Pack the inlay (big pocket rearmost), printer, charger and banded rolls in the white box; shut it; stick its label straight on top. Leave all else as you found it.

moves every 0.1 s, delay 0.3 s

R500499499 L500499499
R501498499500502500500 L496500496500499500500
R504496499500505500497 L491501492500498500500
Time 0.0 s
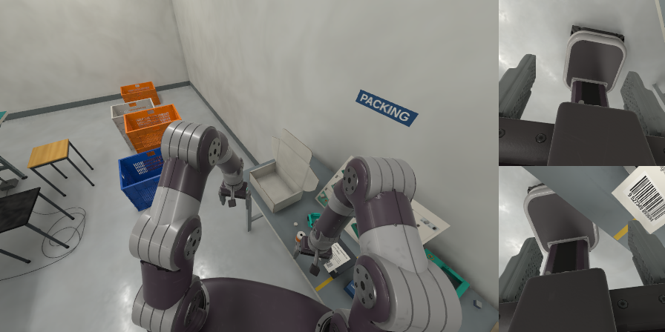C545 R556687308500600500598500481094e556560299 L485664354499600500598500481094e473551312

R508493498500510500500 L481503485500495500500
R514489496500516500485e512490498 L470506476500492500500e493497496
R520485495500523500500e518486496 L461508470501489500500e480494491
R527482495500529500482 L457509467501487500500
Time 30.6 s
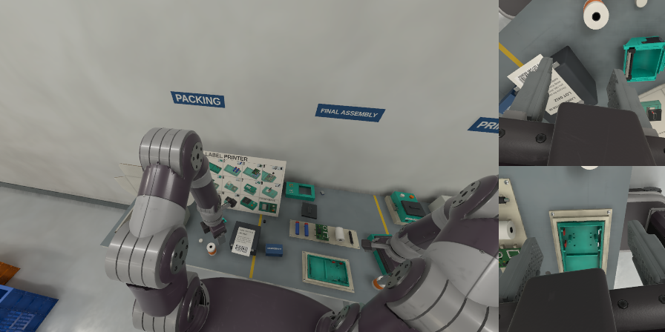C545 R609677298500600500497500400093e589555280 L467677327499600500447500585061e464552308

hold
hold
hold
hold
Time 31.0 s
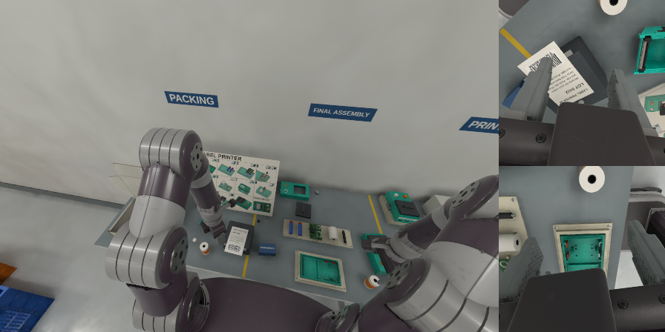C545 R609677299500600500497500400093e589555280 L467677327499600500447500585061e464552308

hold
hold
hold
hold
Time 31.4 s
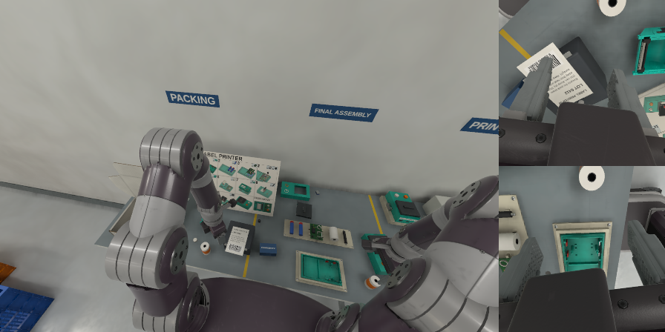C545 R610677299500600500497500400093e590555280 L468677327499600500447500585061e465552308

R504500503 L505500498500502500500
R511502509 L512500497500506500500
R522504518 L525502497500511500500
R531506525 L537503496500516500500
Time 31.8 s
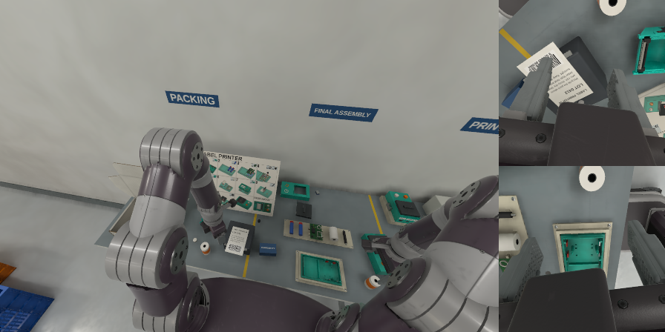C545 R612677300500600500497500400093e591556280 L470677327499600500449500586061e466552308

R538508531 L547504494500520499500
R541508533 L554505493500522499500
R539508532 L556509493500521499500
R535507529 L555512492500520499500
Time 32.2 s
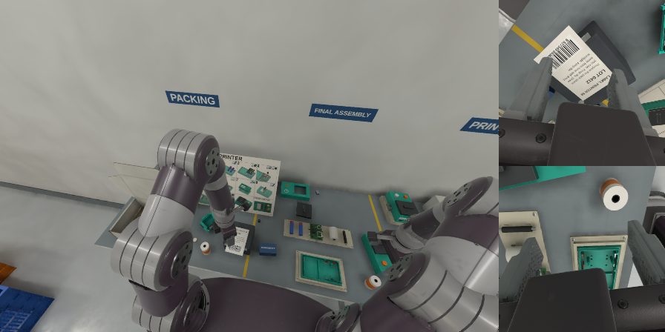C545 R623680309499600500497500400093e597563285 L483678325499600500468499595061e476553307

R526504522 L551517492500518499500
R516502513 L545519493499515499500
R507500506 L532517495499510498500
L519511497500506498500
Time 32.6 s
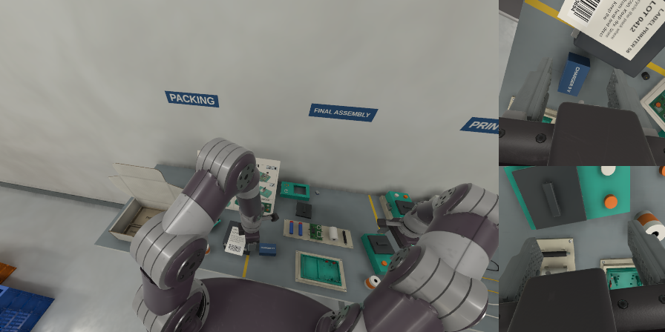C545 R637684322499600499497499400093e603574290 L505683323499600501496499600061e492559305

L508505498
L502501499
hold
hold
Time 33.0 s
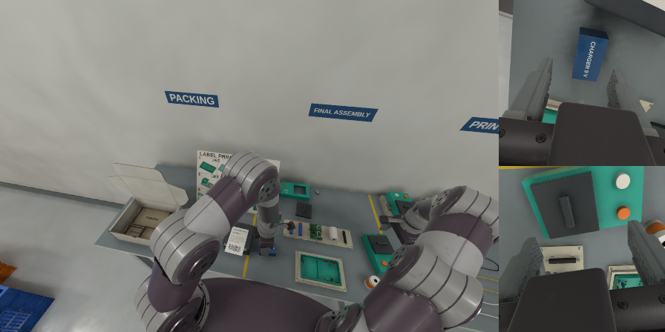C545 R639684323500600500497500400093e604575291 L515689321500600500507500600061e499565305

hold
R500505502 L501506501
R502512504 L503515503
R505522508500499499500 L506525506
